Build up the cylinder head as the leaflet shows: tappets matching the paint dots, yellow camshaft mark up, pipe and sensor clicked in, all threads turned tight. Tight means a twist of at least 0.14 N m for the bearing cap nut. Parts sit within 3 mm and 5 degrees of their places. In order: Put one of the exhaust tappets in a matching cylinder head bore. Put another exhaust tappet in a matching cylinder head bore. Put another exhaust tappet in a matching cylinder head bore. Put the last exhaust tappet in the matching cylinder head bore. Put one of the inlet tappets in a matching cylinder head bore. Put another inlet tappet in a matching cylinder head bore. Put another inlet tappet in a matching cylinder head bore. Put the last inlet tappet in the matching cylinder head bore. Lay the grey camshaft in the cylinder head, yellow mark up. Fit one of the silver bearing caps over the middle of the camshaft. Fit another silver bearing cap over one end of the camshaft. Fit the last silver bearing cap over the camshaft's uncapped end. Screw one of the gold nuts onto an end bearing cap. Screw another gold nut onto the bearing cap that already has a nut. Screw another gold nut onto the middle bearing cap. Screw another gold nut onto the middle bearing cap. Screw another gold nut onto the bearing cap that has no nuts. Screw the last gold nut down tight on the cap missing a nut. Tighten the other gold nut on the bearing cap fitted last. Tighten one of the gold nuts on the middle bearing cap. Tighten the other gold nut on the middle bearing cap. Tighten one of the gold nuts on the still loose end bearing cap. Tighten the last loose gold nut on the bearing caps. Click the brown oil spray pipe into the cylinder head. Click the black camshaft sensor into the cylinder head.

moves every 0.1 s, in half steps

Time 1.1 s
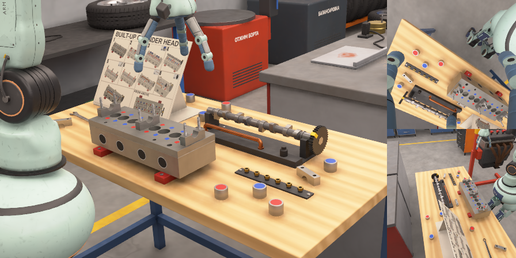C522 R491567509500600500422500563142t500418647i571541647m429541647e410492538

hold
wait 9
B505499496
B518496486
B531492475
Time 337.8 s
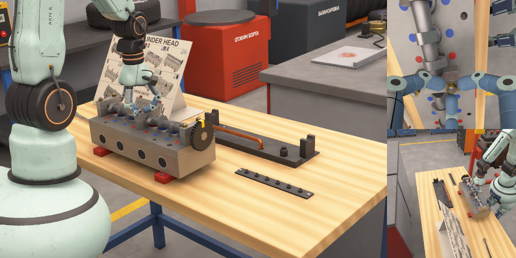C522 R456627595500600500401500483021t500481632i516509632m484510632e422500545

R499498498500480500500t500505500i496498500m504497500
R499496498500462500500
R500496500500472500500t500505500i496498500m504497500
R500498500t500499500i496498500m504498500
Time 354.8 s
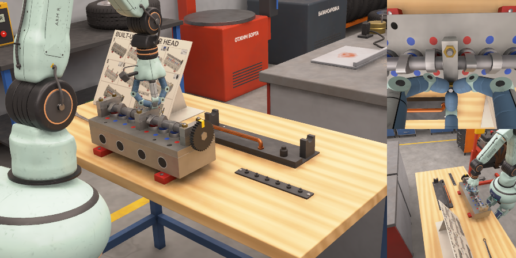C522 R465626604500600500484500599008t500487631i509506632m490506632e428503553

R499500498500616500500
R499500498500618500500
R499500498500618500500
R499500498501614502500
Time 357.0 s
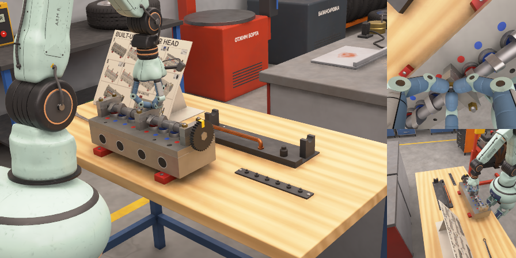C522 R465626604500600500458500409008t500487631i510506632m490506632e428503553

Rt500498500i502501500m498501500
Rt500496500i503502500m496502500
hold
Rt500499500
Ri502501500m498501500
Rt500500501
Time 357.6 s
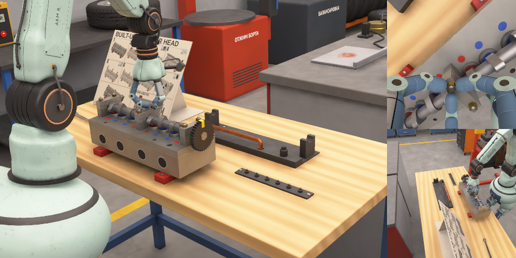C522 R465626604500600500458500409015t500484631i513508632m486508632e428503553

R500500500500474500500t500499501
R500500500500428500500
R500500500500396500500i501500500
R500500500500388500500
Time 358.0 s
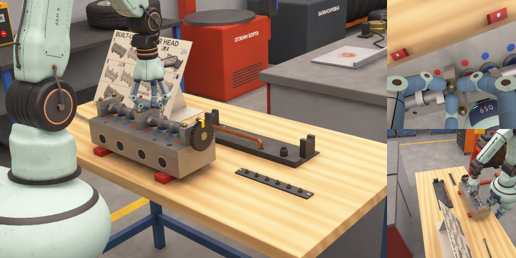C522 R465626604500600500504500400018t500483632i514508632m485508632e428503553

R500500500500386500500
R500502500500386500500
R500502500502386499500
R500500500500386500500
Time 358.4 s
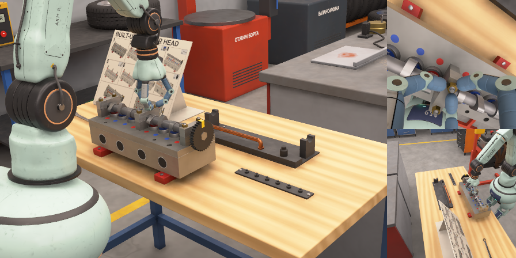C522 R465627604500600500579500439018t500483632i515508632m485509632e428503553

R500498500500384500500
R500500500500384500500
R500500500500384500500
R500500500500384500500
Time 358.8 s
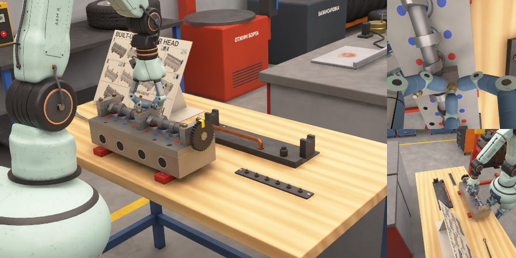C522 R465626604500600500598500522018t500483632i515508632m485509632e428503553

R500500500500384500500
R500500500500386500500
R500500500500384500500
R500500500499386498500
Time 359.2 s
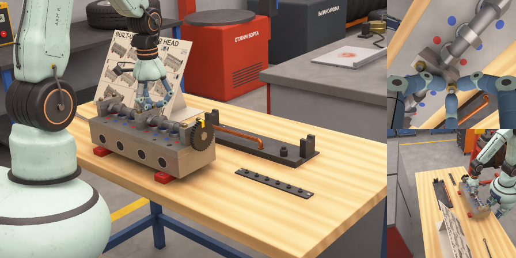C522 R465626604500600500545500589018t500483632i515508632m485509632e428503553

R500500500499386498500
R500500500500384500500
R500500500500386500500
R500500500500386500500
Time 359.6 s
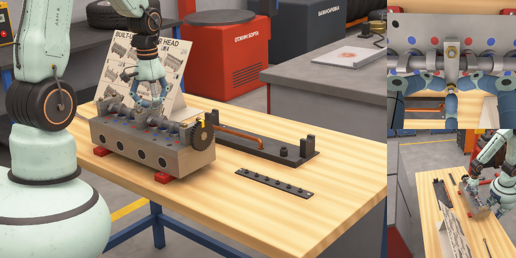C522 R465626604500600500460500592018t500483632i515508632m485508632e428503553

R500500500500386500500
R500500500499384498500
R500500500499384498500
R500500500500384500500
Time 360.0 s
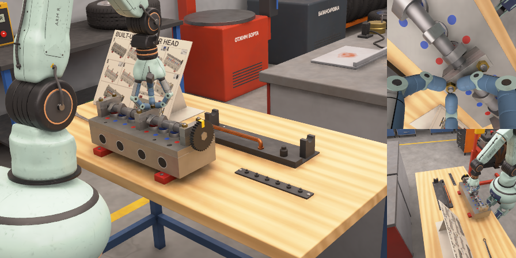C522 R465626604500600500404500528018t500483632i515508632m485508632e428503553

R500500500500412500500
R500500500500458500500
hold
hold
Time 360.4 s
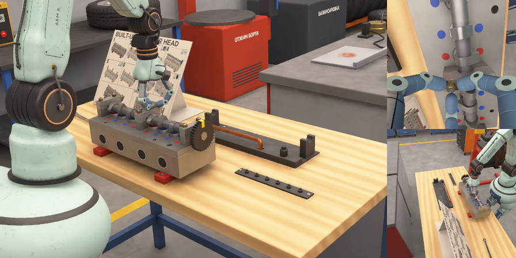C522 R465626604500600500401500487018t500483632i515508632m485509632e428503553

Rt500505500i496498500m504498500
hold
R501500502t500505500i496498500m504498500
Rt500499500i496498500m504498500
